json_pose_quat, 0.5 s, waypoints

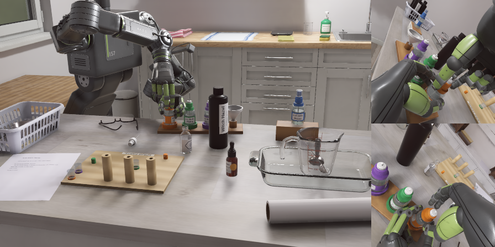R 470 -168 99, -1 -1 -100, 64 -77 0, 38, tips 15 21 124, 24 74 125, 6 76 125, -10 41 61, -22 40 55. L 470 -166 64, 41 -88 -25, -91 -42 0, 32, tips 17 -23 124, 24 -70 125, 6 -70 125, -10 -43 56, -22 -42 51. Base. Camera 1344 -1301 512, -55 77 -32, 82 57 -3
{"right": {"position": [0.470, -0.168, 0.099], "rotation": [0.001, 0.940, 0.342, -0.004], "gripper": 0.038, "thumb": [0.015, 0.021, 0.124], "index": [0.024, 0.074, 0.125], "middle": [0.006, 0.076, 0.125], "ring": [-0.010, 0.041, 0.061], "little": [-0.022, 0.040, 0.055]}, "left": {"position": [0.470, -0.166, 0.064], "rotation": [0.330, 0.665, -0.426, 0.517], "gripper": 0.032, "thumb": [0.017, -0.023, 0.124], "index": [0.024, -0.070, 0.125], "middle": [0.006, -0.070, 0.125], "ring": [-0.010, -0.043, 0.056], "little": [-0.022, -0.042, 0.051]}, "base": [0.000, 0.000, 0.000]}

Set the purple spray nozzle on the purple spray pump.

{"right": {"position": [0.471, -0.168, 0.141], "rotation": [0.001, 0.940, 0.342, -0.003], "gripper": 0.037, "thumb": [0.015, 0.020, 0.124], "index": [0.024, 0.073, 0.125], "middle": [0.007, 0.073, 0.125], "ring": [-0.010, 0.041, 0.065], "little": [-0.021, 0.040, 0.058]}, "left": {"position": [0.469, -0.166, 0.064], "rotation": [0.331, 0.665, -0.426, 0.516], "gripper": 0.017, "thumb": [0.020, -0.046, 0.118], "index": [0.023, -0.058, 0.122], "middle": [0.006, -0.060, 0.122], "little": [-0.021, -0.042, 0.050]}}
